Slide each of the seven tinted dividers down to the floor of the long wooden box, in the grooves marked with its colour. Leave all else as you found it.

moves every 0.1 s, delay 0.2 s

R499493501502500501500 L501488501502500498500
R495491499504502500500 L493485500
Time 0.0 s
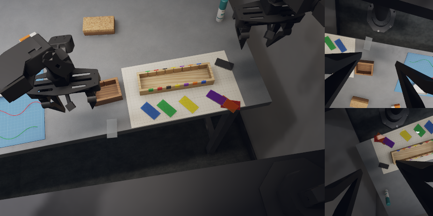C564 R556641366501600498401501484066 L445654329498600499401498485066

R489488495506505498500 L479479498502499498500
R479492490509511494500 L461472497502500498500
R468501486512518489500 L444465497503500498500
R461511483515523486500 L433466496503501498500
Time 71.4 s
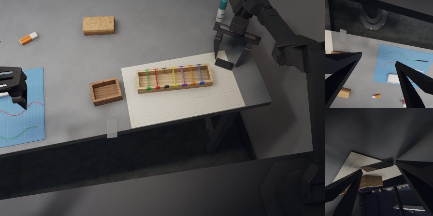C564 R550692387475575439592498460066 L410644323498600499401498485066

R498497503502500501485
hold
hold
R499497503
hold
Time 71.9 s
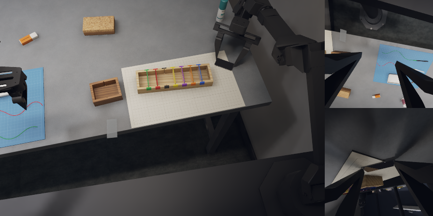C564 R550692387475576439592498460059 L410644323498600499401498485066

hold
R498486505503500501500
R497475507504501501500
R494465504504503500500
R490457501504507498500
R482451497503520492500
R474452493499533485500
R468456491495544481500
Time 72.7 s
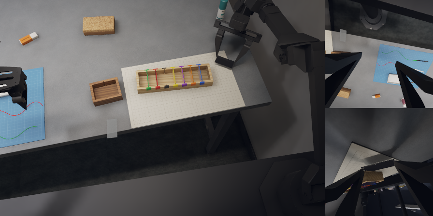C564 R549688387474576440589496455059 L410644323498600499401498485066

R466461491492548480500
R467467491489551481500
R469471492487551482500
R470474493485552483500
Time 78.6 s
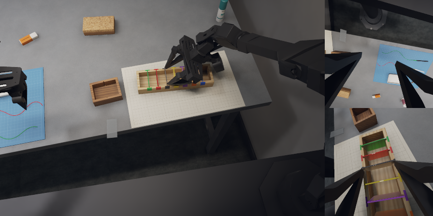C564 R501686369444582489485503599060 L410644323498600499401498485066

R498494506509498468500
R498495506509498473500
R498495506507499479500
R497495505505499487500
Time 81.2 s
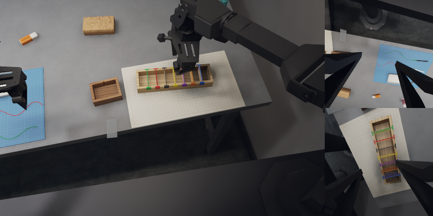C564 R508661365493600499485500599066 L410644323498600499401498485066

hold
R500485503
hold
hold
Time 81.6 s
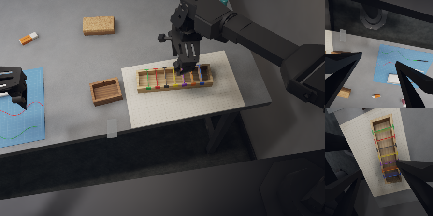C564 R508661364494600498485501599066 L410644323498600499401498485066

hold
hold
hold
hold
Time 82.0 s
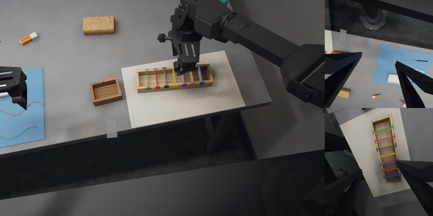C564 R508661364494600498485501599066 L410644323498600499401498485066

done
